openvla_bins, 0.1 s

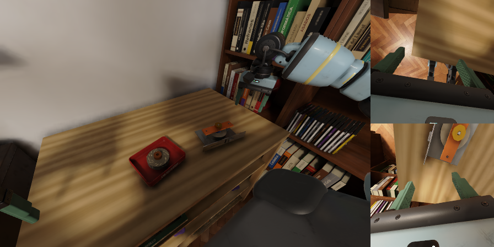R 254 -74 539, -1 77 64, -83 -37 43, 80. L -329 189 218, 0 77 64, 82 -37 44, 110. Base. Head -35 40. Camera 443, 0 -77 -64

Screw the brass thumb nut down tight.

128 128 128 128 128 128 185 128 128 128 128 128 128 255 128 128 128 128 128
